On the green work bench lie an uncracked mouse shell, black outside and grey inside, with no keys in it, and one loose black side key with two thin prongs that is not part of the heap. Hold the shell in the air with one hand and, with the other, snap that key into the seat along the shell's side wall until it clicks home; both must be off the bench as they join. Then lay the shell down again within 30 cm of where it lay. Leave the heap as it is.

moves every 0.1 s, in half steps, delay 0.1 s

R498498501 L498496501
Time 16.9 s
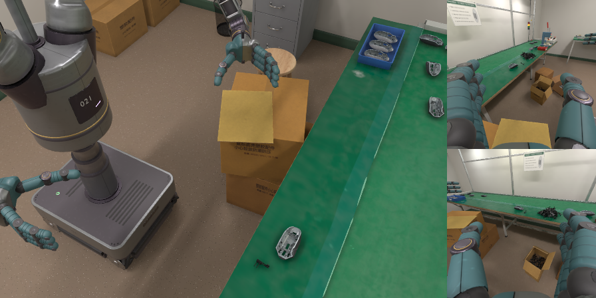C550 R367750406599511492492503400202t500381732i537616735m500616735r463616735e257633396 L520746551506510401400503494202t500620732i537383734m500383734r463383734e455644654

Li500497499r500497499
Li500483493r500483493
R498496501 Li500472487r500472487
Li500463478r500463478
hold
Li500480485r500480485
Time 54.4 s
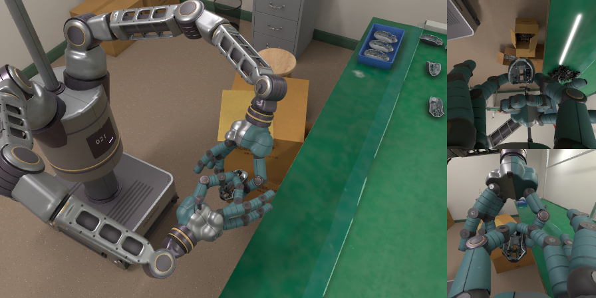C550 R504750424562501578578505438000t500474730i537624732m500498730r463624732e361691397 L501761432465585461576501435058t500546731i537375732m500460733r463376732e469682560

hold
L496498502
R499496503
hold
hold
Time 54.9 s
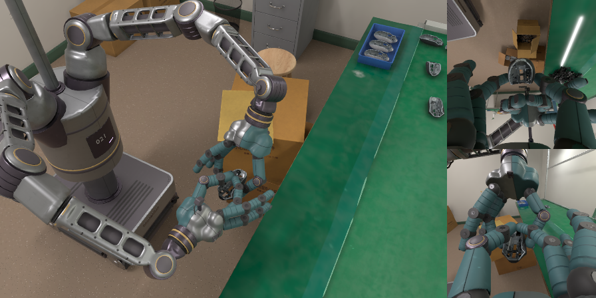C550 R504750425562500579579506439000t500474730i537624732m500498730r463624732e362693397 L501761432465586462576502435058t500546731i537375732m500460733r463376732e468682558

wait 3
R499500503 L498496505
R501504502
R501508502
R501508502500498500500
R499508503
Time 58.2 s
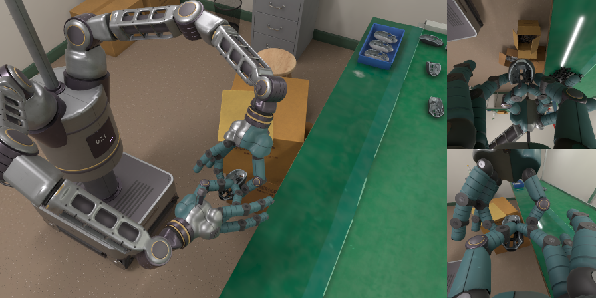C550 R503757423564523573575501434000t500474730i537624732m500497730r463624732e361678400 L501761432465586463576503435058t500547731i537375732m500460733r463376732e468682558

hold
R499498503500500500500
R502496504504496503500
R505494504509492504500
R507496505511490499500
R508498507511492494500
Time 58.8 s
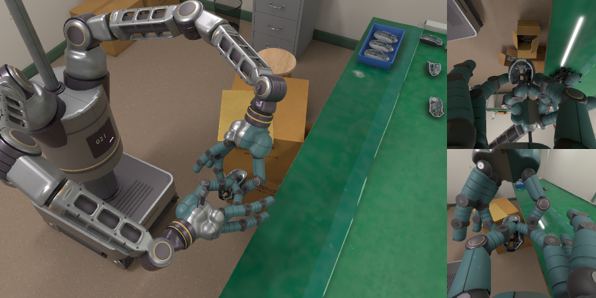C550 R504757423561523576577504436000t500474730i537624732m500497730r463624732e364680401 L501761432465586463576503435058t500547731i537375732m500460733r463376732e468682558

R506498508511496490500
R505496509509498491500
R503496505506500495500
hold
hold
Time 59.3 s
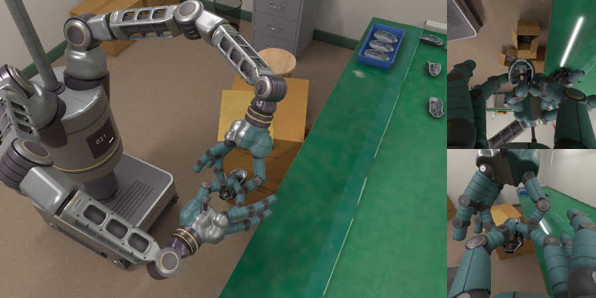C550 R505757423559514580580505440000t500474731i537624732m500497730r463624732e367690400 L501761433465586463576503435058t500547731i537375732m500460733r463376732e468682559

hold
R500494504501500497500
R498494505504500495500
R497494506506500495500
R497494506506500495500
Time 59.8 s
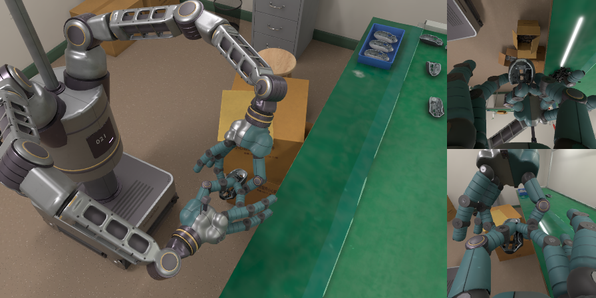C550 R505757424559513580580505440000t500474730i537624732m500497730r463624732e367690400 L501761433465586463576503435058t500547731i537375732m500460733r463376732e468682558

R501494506506498495500
R504494507504496495500
R505496509504494495500
R505498509502494495500
hold
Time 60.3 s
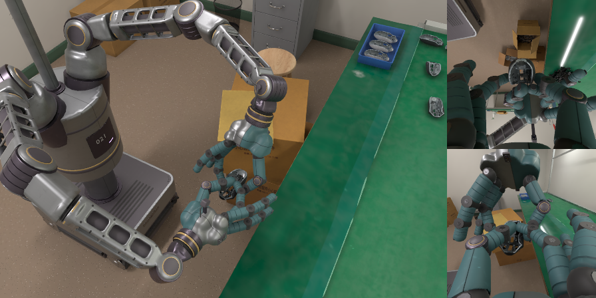C550 R505757424558507581581504442000t500474731i537624732m500497730r463624732e368696400 L501761433465586463576503435058t500547731i537375732m500460733r463376732e468682558

R504498503500498496500
hold
hold
R502496504
hold
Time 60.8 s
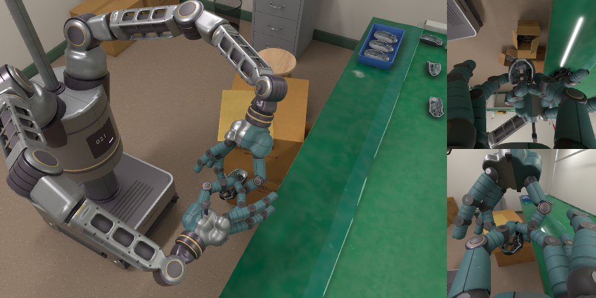C550 R506757424556505583583502444000t500473731i537624732m500497730r463624732e370699400 L501761433465586463576503436058t500547731i537375732m500460733r463376732e468682558

hold
R500496504496502502500
R497494504490504503500
R495490503485506506500
R493490504483506507500
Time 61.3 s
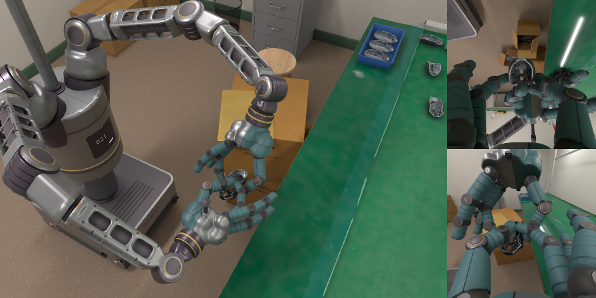C550 R506757424558509581581501442000t500473731i537624732m500497730r463624732e369696400 L501761433465586463576503435058t500547731i537375732m500460733r463376732e468682558

R493490504480506506500
R494492501478506500500
R496492500480504497500
R497496499491502496500
hold
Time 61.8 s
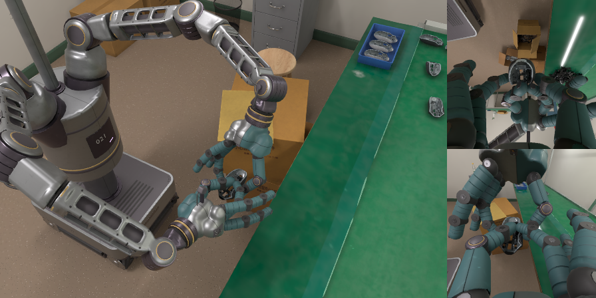C550 R505756424562522576578493438000t500473731i537624732m500497730r463624732e363681400 L501761432465586463576503435058t500547731i537375732m500460733r463376732e468682558

R500500500504500498500
R499496503504500498500
R497496504504500498500
hold
R499496503
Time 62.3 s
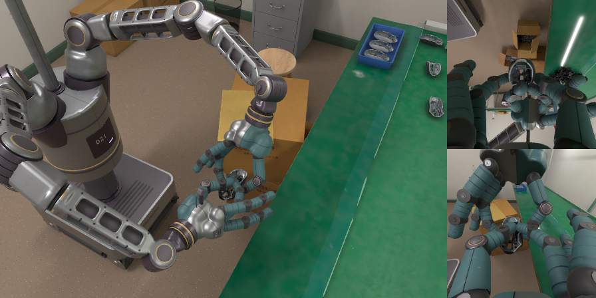C550 R505757424562519576578493438000t500473731i537624732m500497730r463624732e363683399 L501761432465586463576503435058t500547731i537375732m500460733r463376732e468682558

hold
hold
R496496502502500499500
R495498498504502498500
R494500497505502497500
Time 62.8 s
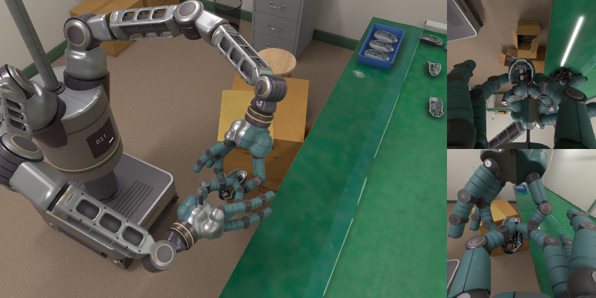C550 R504757424562518576578494438000t500473731i537624732m500497730r463624732e363683399 L501761432465586463576503435058t500547731i537375732m500460733r463376732e468682558

R494500497505502497500
R495500498505502497500
R494500497
R494500497499500503500
R496498497497498506500
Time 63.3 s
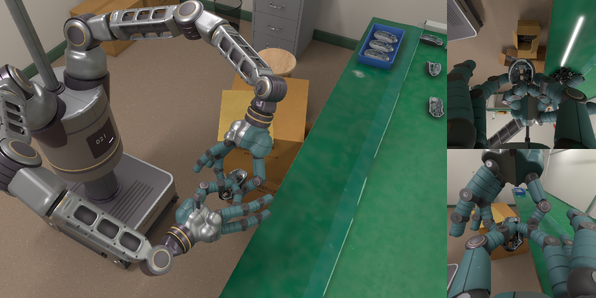C550 R503758423564514576577495436000t500473731i537624732m500497730r463624732e361686398 L501761432465586463576503435058t500547731i537375732m500460733r463376732e468682558

R498496501493498508500
R499496503490500507500
R499494503489500506500
R500494504490500507500
R500492504490500507500
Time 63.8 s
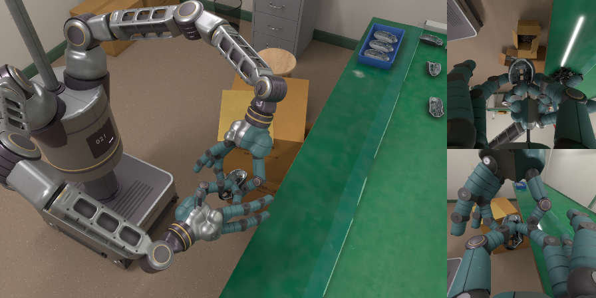C550 R503758422562522575578496437000t500473731i537624732m500497730r463624732e362682399 L501761432465586463576503435058t500547731i537375732m500460733r463376732e468682558

R501494506492498506500
R500494504495498503500
hold
hold
hold
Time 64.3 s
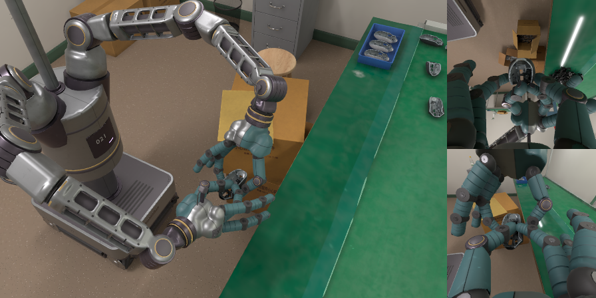C550 R503758423561528575578496438000t500473731i537624732m500497730r463624732e363678401 L501761432465586463576503435058t500547731i537375732m500460733r463376732e468682558

R499496503502500499500
R496498502506500495500
R496500500509500495500
R497500499509498500500
R499498503505496504500
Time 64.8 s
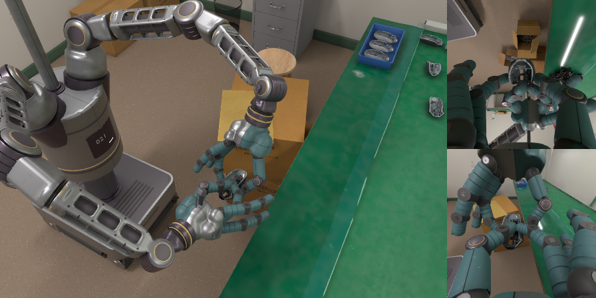C550 R503758422561523576578497438000t500473731i537624732m500497730r463624732e363680400 L501761432465586463576503435058t500547731i537375732m500460733r463376732e468682558

R500496504498498505500
R501494506494500505500
R501492506492500506500
R503492505488498508500
R503492505485498510500
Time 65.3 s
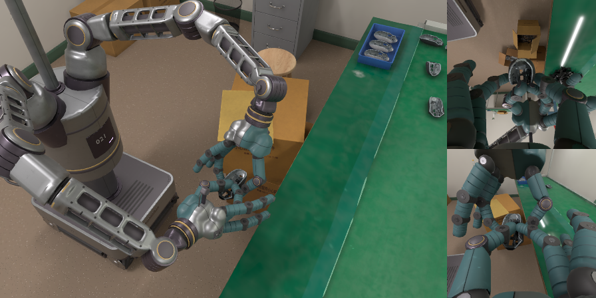C550 R503758423558528576579500439000t500473731i537624732m500497730r463624732e365679401 L501761432465586463576503435058t500547731i537375732m500460733r463376732e468682558

R503492505487498509500
hold
hold
hold
R500496504496500502500t500512496i500495502m500484491r500495502
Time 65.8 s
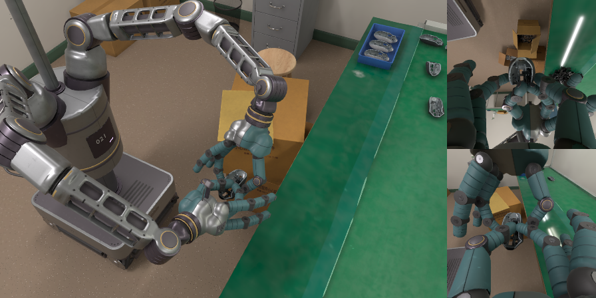C550 R504757423556536575580500440000t500473731i537624732m500497730r463624732e367674405 L501761432465586463576503435058t500547731i537375732m500460733r463376732e468682558

R500494504496500505500t500506498i500492503m500491495r500492503
R501494506494500505500i500496501r500496501
Rt500504498i500501500m500494497r500501500
R500496504496498502500t500502499i500503499m500498499r500503499
Rt500501500m500501500
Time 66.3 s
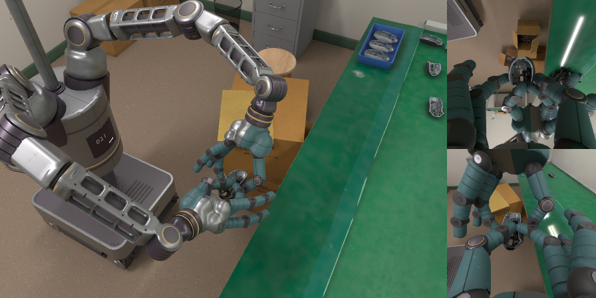C550 R504757423555539574580500440000t500472731i537620734m500497730r463620734e367671406 L501761433465586463576503435058t500547731i537375732m500460733r463376732e468682558

R497496504498500501500t500499500
Rt500499500m500502500
Rt500498499m500502500
Rt500494500i500508496m500509501r500508496
Rt500487500i500523488m500527503r500523488
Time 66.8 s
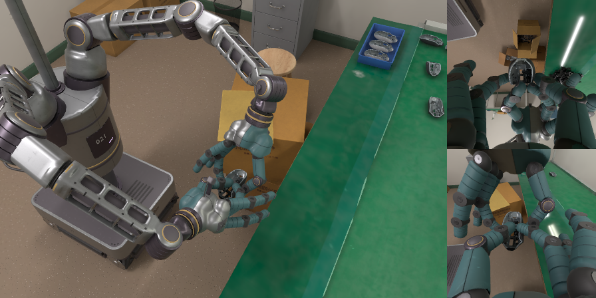C550 R504757424554540574580500441001t500470731i537621734m500499730r463621734e367671406 L501761432465586463576503435058t500547731i537375732m500460733r463376732e468682558

Rt500483501i500522488m500536504r500522488
R501498502t500481501i500522487m500545504r500522487
Ri500519487m500551505r500519487
Rt500484501i500516488m500552505r500516489 Li500501500
Rt500487501i500513490m500546505r500513490
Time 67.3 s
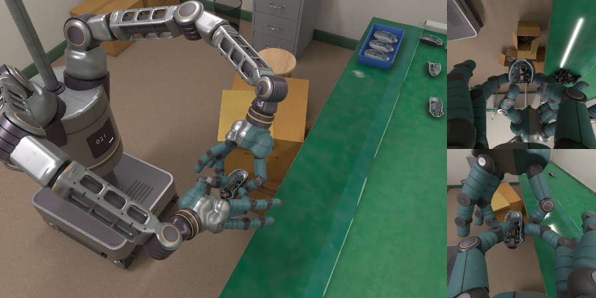C550 R504757423555540573580500440048t500454731i537654715m500531728r463654715e367670406 L502762433465586463577503436059t500547731i537375732m500460733r463376732e468683558

R503502510t500488501m500536505
R498502513t500490501m500493503 Lm500534489
R494500514i500501499m500475501r500502498
R491498514m500473500 Lt500481495
R490498512
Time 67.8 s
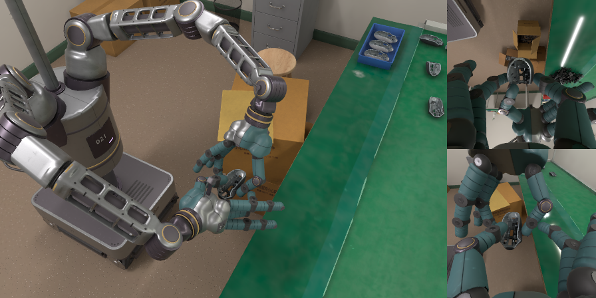C550 R504757423554540574580500440076t500448731i537664707m500553735r463664707e367671406 L501761433465586463576503435058t500544731i537376732m500458735r463376732e468682559

R489500513t500492502m500487499
R489498513m500485499
R486498512m500483498
R485494510t500496501m500480497
R486490507t500503500m500478496
